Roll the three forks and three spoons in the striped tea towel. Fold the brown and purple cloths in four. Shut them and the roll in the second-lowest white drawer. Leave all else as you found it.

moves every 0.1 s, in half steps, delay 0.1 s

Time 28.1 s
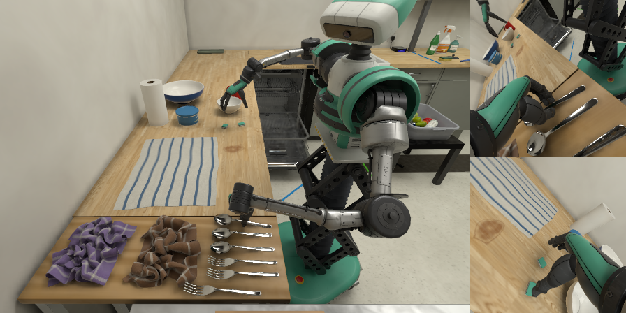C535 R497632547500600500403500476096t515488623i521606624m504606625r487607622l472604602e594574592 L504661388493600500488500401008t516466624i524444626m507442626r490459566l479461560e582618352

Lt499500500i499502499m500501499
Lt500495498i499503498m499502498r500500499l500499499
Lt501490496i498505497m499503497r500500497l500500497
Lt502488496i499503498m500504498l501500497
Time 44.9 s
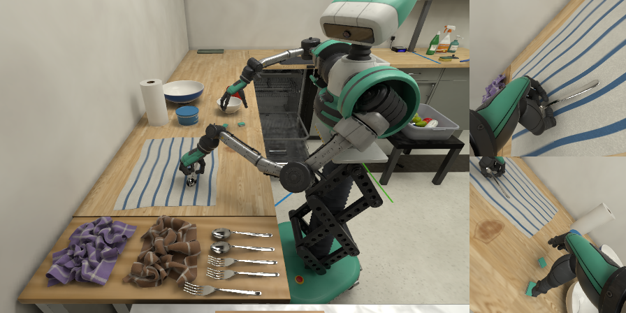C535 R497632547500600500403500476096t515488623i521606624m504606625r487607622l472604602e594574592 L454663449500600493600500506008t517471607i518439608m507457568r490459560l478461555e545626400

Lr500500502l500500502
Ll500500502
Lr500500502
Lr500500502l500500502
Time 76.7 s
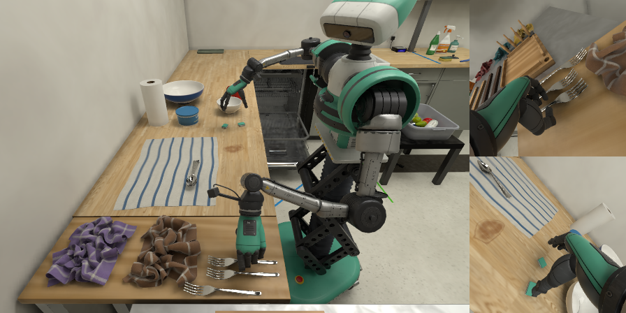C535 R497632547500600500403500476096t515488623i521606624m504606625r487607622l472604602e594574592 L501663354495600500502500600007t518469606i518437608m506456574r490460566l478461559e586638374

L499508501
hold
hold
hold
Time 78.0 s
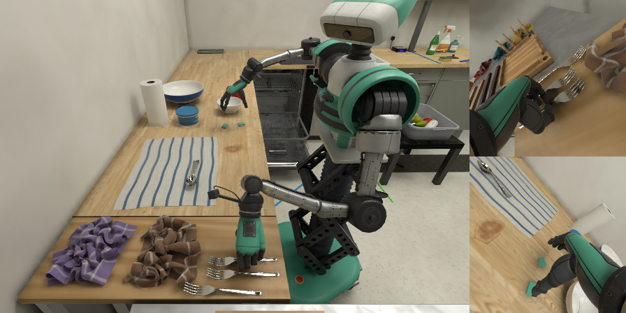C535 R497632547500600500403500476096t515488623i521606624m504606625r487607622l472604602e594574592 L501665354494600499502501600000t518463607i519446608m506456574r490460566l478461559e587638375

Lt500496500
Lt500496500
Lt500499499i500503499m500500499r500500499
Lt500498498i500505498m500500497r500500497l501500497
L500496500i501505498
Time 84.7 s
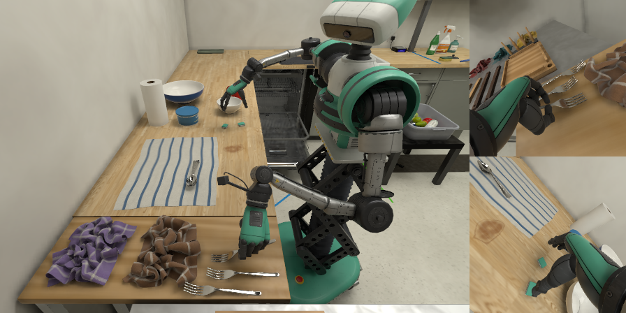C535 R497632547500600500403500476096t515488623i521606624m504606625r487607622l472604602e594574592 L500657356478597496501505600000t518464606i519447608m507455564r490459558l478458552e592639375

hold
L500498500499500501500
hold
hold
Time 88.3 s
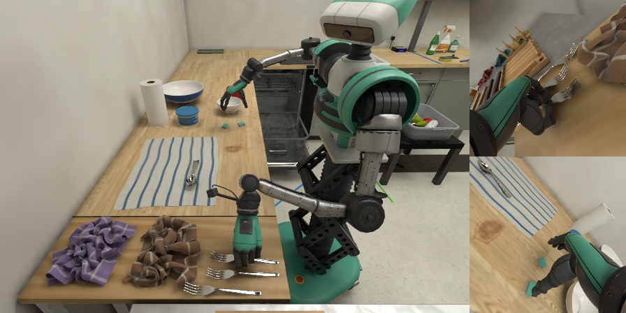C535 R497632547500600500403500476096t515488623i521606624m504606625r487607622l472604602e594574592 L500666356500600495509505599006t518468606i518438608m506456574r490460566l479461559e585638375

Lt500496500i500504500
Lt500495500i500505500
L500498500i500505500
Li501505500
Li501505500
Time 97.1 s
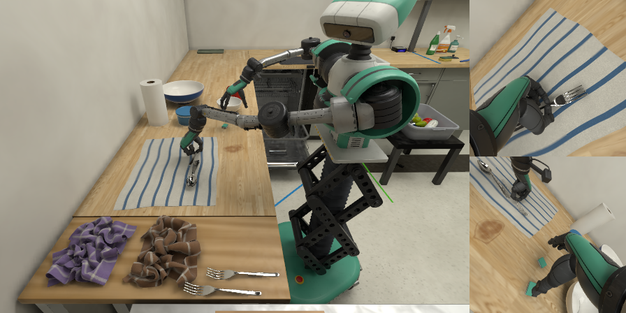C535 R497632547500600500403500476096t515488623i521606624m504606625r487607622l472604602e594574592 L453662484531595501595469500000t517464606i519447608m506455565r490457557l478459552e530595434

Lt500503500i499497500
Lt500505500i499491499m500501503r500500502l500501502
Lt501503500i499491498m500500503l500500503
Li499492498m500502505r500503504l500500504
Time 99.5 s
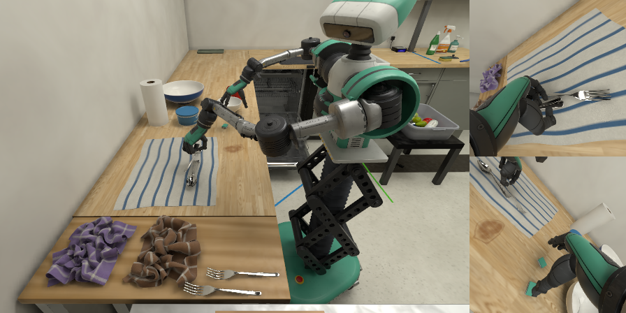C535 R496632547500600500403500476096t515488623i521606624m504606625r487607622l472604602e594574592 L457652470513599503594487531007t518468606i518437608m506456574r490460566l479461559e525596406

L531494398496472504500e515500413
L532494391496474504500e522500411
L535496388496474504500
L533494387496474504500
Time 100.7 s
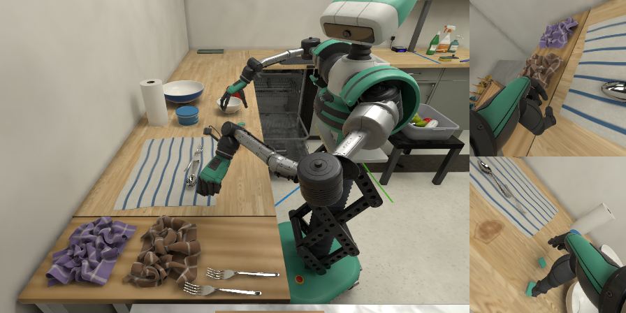C535 R497632547500600500403500476096t515488623i521606624m504606625r487607622l472604602e594574592 L477650406499600500562501578007t518468606i518437608m506456574r490460566l479461559e546595359

L529506418499476499500
L528508417497476500500
L529510418497474500500e538484467
L531512419497474500500e538484470
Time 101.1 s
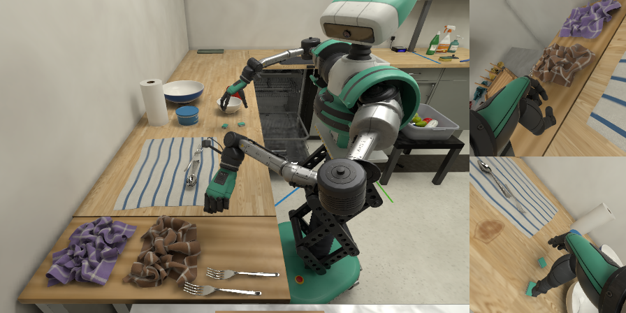C535 R497632547500600500403500476096t515488623i521606624m504606625r487607622l472604602e594574592 L483651389500600498547502588007t518468606i518437608m506456574r490460566l479461559e555593351

L529512418497474500500e539484473
L529514418497474500500
L531516419497474500500
L531518419497476500500
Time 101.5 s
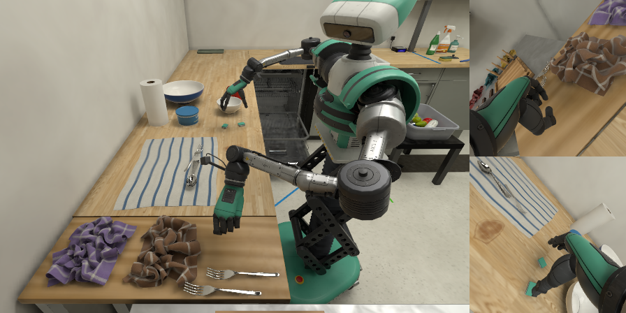C535 R497632547500600500403500476096t515488623i521606624m504606625r487607622l472604602e594574592 L489654371500600497530503595007t518468606i518437608m506456574r490460566l479461559e563590345

L531518419499476501500
L531520419499474501500
L531520422497476500500
L526516437497480500500
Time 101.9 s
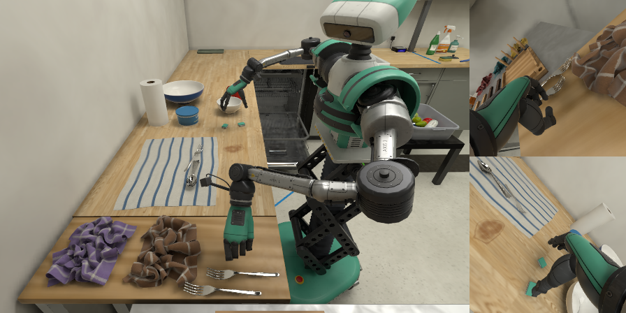C535 R497632547500600500403500476096t515488623i521606624m504606625r487607622l472604602e594574592 L495658355499600496512504599007t518468606i518437608m506456574r490460566l479461559e570587341

L517510455500486500500
L509504478
hold
L500500500
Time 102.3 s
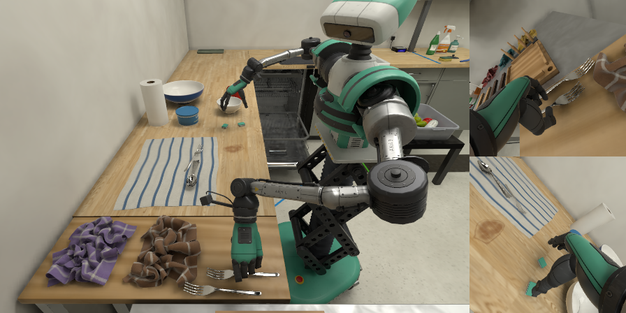C535 R497632547500600500403500476096t515488623i521606624m504606625r487607622l472604602e594574592 L499661344500600495501505600007t518468606i518437608m506456574r490460566l479461559e574586339

hold
hold
L499504501
L499510501
L499512501
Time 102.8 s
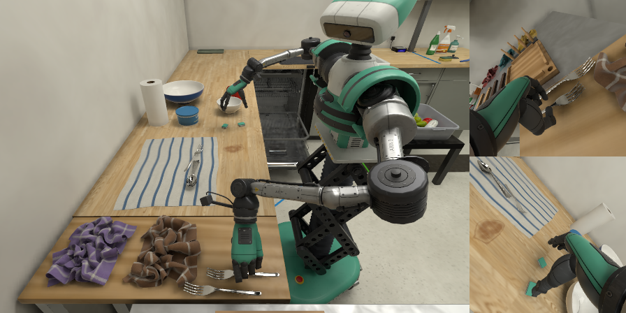C535 R497632547500600500403500476096t515488623i521606624m504606625r487607622l472604602e594574592 L499661345500600495502505600007t518468606i518437608m506456574r490460566l479461559e574586340

L499512501
L499512501
L500512500
L500510500
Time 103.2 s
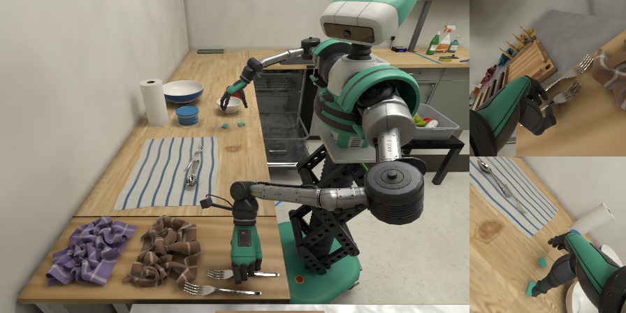C535 R497632547500600500403500476096t515488623i521606624m504606625r487607622l472604602e594574592 L499664345500600495502505600007t518468606i518437608m506456574r490460566l479461559e573587340

L499510501497500500500
hold
hold
hold
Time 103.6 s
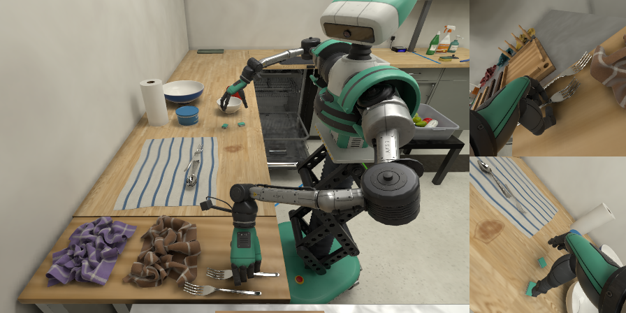C535 R497632547500600500403500476096t515488623i521606624m504606625r487607622l472604602e594574592 L499666345500600494502506600007t518468606i518437608m506456574r490460566l479461559e572588341

Lt499495500i500505500
hold
Lt500496500
Li500505500
Li500505500
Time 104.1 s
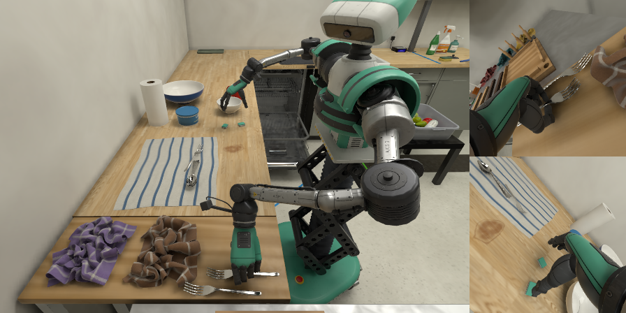C535 R497632547500600500403500476096t515488623i521606624m504606625r487607622l472604602e594574592 L499666345500600494502506600000t517464606i518441608m506456574r490460566l479461559e572588340

Lt500499500i501505500
Lt500498500i500501500
Lt500501500i500501499
Lt500499499i500503498m500500498r500500498l500500498
Lm500500497r500500497
Lt500498499m500500497l500500497
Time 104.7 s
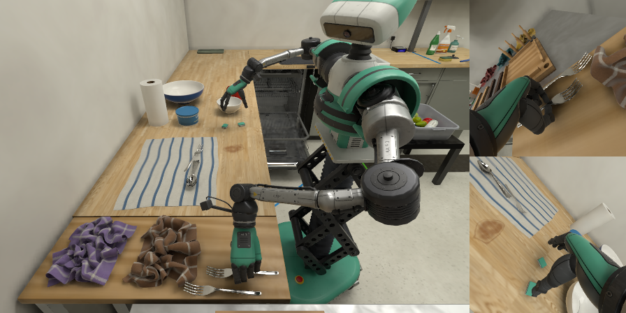C535 R497632547500600500403500476096t515488623i521606624m504606625r487607622l472604602e594574592 L499666345500600494502506600000t518464606i519446608m507456574r490460566l479461559e572588340

Lt500497499m500500497r500500497
Lm500500497r500500497l501500498
Lm500500497r500500497l500499498
Li500503499m500500497
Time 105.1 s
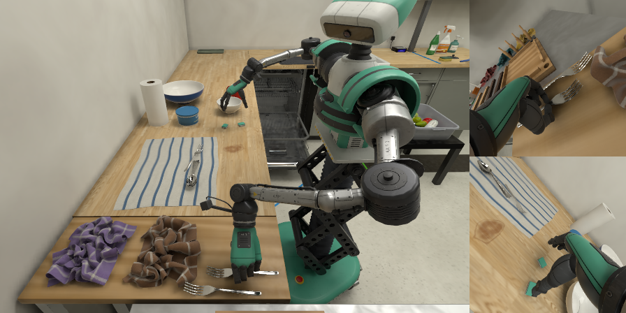C535 R497632547500600500403500476096t515488623i521606624m504606625r487607622l472604602e594574592 L499666345500600494502506600000t518463606i519446607m507456569r490460562l479461556e572588340

L500496500r500499498l500499498
L500488500
L500482500
L500480500t500498499i500502499
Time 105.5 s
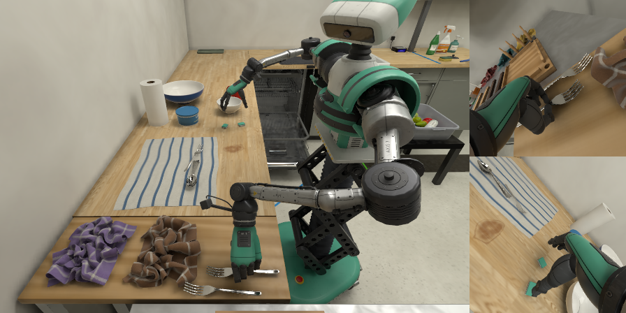C535 R496632547500600500403500476096t515488623i521606624m504606625r487607622l472604602e594574592 L499664345500600494502506600000t517463606i519447608m507456567r490459560l479459554e572588340

L500484500l500500501
Lm500500501r500500501
Lt501498499
hold
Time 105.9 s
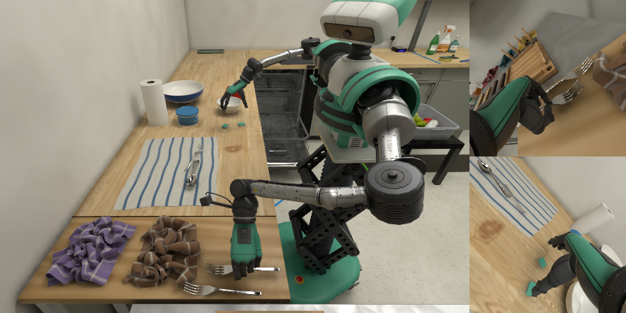C535 R497632547500600500403500476096t515488623i521606624m504606625r487607622l472604602e594574592 L499662345500600494502506600000t517463606i519446608m507456567r490459560l478459554e573587340

hold
L500488503500502500500
L498470509500506500500
L494460519500512500500
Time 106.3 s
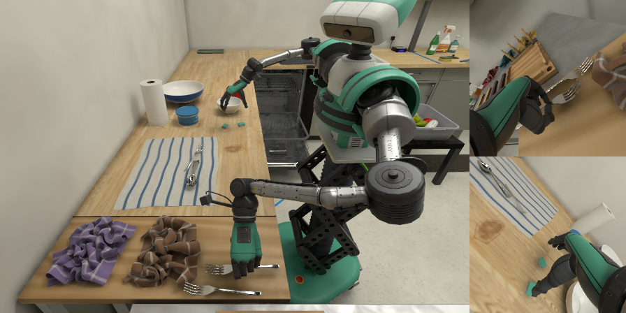C535 R496632547500600500403500476096t515488623i521606624m504606625r487607622l472604602e594574592 L499660345500600494503506600000t518463606i519446608m507456568r490459560l478459554e573587340

L491462527500518500500
L486468536500522500500
L482478543500522500500
L480486552500522500500
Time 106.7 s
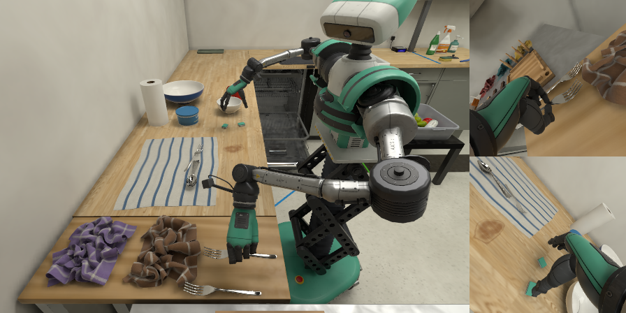C535 R497632547500600500403500476096t515488623i521606624m504606625r487607622l472604602e594574592 L496653352499600494516506599000t518463606i519446608m507456568r490459560l478459554e574585339

L480488557500524500500
L480488563501524499500
L477488566500522500500
L476490570501522501500
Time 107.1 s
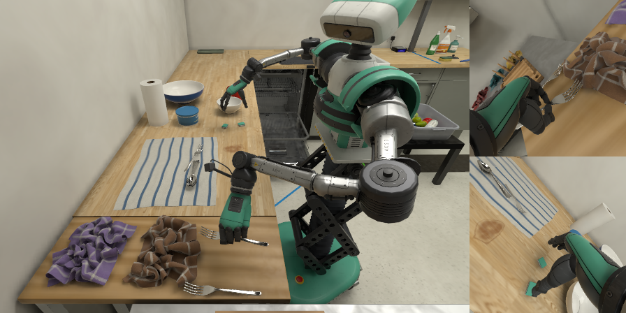C535 R497632547500600500403500476096t515488623i521606624m504606625r487607622l472604602e594574592 L492651364499600494532506595000t518463606i519446608m507456568r490459560l478459554e570587341

L475492575501524501500e464512518
L475492577500524500500e460514523
L474494579500522500500e457516526
L474494582500522500500e456516530
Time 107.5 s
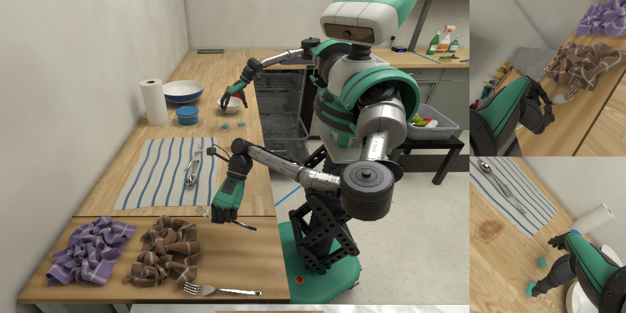C535 R497632547500600500403500476096t515488623i521606624m504606625r487607622l472604602e594574592 L487649380498600495547506588000t518463606i519446608m507456568r490459560l478459554e562590345

L472494583500524500500e456516533
L472494583501524501500e456516536
L472496583501522501500e456516539
L471496585500522500500e455516543
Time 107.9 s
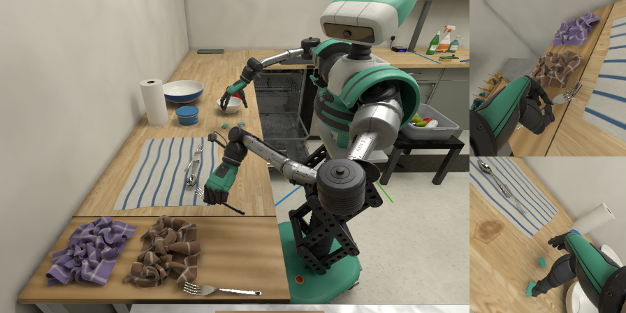C535 R497632547500600500403500476096t515488623i521606624m504606625r487607622l472604602e594574592 L481648397496600495561506579000t518463606i519446608m507456568r490459560l478459554e553594352

L471496585500524500500e457512544
L474498585500524500500e459510544
L475498580501522501500e462508544
L475498577501522501500e465506544
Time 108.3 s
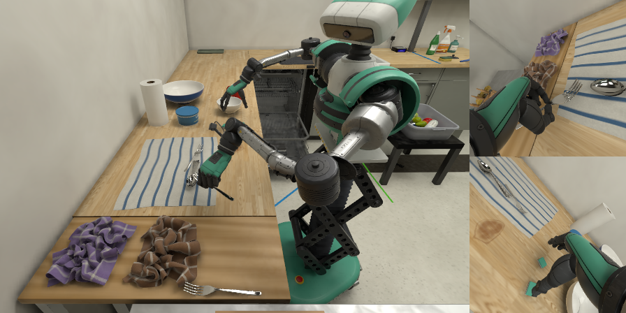C535 R496632547500600500403500476096t515488623i521606624m504606625r487607622l472604602e594574592 L475648415496600496574506567000t518463606i519446608m507456568r490459560l478459554e544596361

L473498576501524501500e468504544
L473498576500524500500
L473500576500524500500
L472500575500522500500
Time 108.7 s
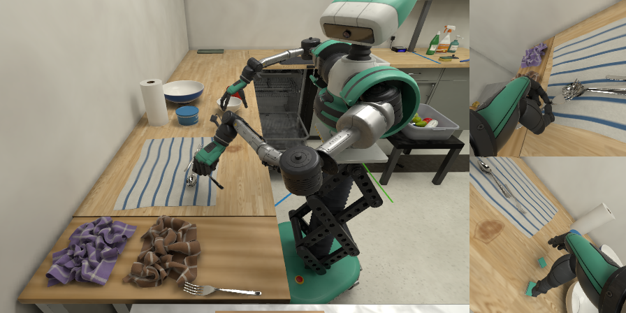C535 R497632547500600500403500476096t515488623i521606624m504606625r487607622l472604602e594574592 L469647431496600496584506554000t518463606i519446608m507456568r490459560l478459554e537598371

L469502575499522501500t500497498i501503498r500499499
L468502576497524500500i501504498m500500499l500500499
L468502579497524500500t500496498m500499498r500499498e476494559
L469502578500524500500l500500498e476492559
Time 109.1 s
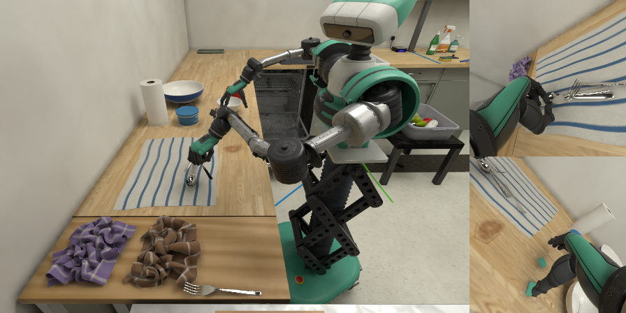C535 R497632547500600500403500476096t515488623i521606624m504606625r487607622l472604602e594574592 L463648447496600495592506539000t518463606i519447608m507456567r490458560l478459554e531598382

L469504575500522500500m500500498e481494559
L472508575500522500500r499500499e484498559
L473504573499524501500
L479508570499524501500
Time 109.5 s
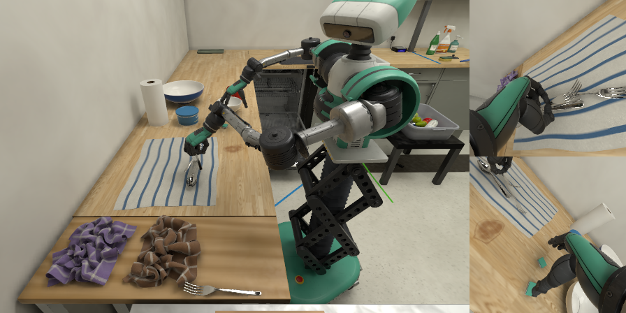C535 R496632547500600500403500476096t515488623i521606624m504606625r487607622l472604602e594574592 L456649463495600495597506524000t518463606i519447608m507456565r490458558l478459552e527597395

L483510569500524500500
L489514566501522499500
L494518563501522496500
L498524552503518494500
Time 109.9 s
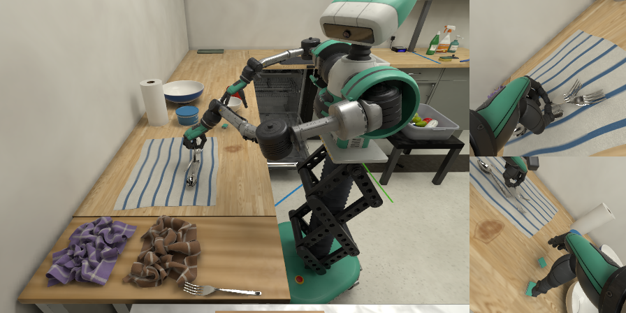C535 R496632547500600500403500476096t515488623i521606624m504606625r487607622l472604602e594574592 L453652477496600495600505507000t518463606i519447608m507456565r489458558l478459552e525597407

L499530537504512493500
L498524520503506494500
L500510508
hold
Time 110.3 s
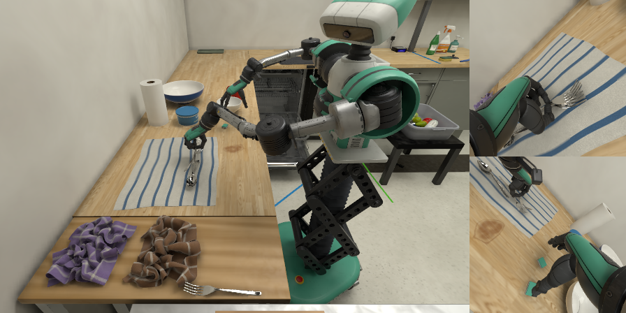C535 R496632547500600500403500476096t515488623i521606624m504606625r487607622l472604602e594574592 L453657484500600496600500499000t518463606i519447608m507456565r489458558l478459552e526599415

Lt500498500
Li500503498m500500502r500500501l501500501
L500502500500500503500r500500502l501500502
L500504500500502506500t501498499m500500502
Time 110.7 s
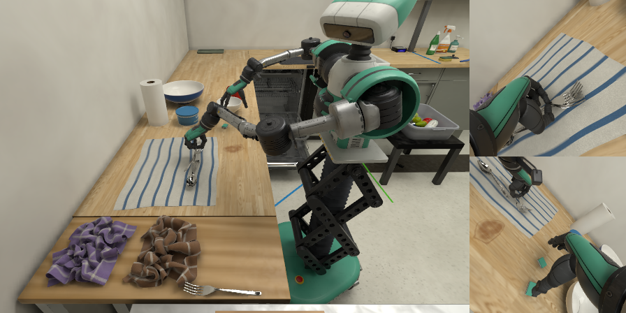C535 R497632547500600500403500476096t515488623i521606624m504606625r487607622l472604602e594574592 L453657484500600496600500499000t518463606i519447608m507456566r489458558l478459553e526599415

L501506499500502511500
L503510497501502517500e501504482
L503512497501500520500
L503510497501500520500
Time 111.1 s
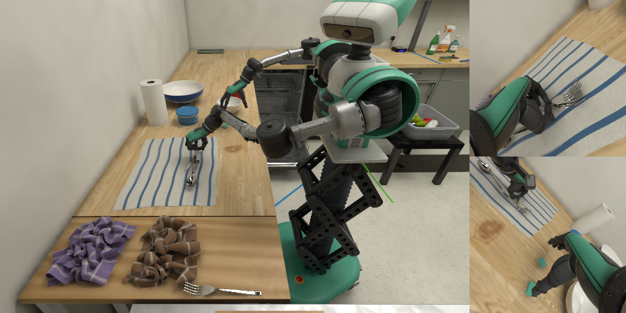C535 R496632547500600500403500476096t515488623i521606624m504606625r487607622l472604602e594574592 L453659484490599497600510498000t518463606i519447608m507456567r490458560l479459554e527600412

L503512497501500520500
L501512499501502520500
L501512499499502518500
L501510499499502516500
